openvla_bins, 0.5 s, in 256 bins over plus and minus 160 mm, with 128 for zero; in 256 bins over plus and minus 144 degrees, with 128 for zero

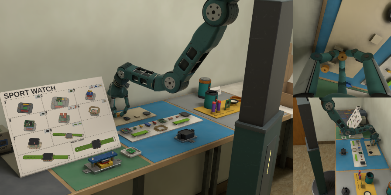R -143 78 1846, -5 95 32, 56 29 -77, 21, tips 0 -18 152, 17 10 152, -17 10 152. Base. Camera 694, 5 -95 -32

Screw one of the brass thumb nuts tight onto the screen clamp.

128 123 124 128 128 128 11 128 129 128 127 127 127 129 127 127 128 128 128
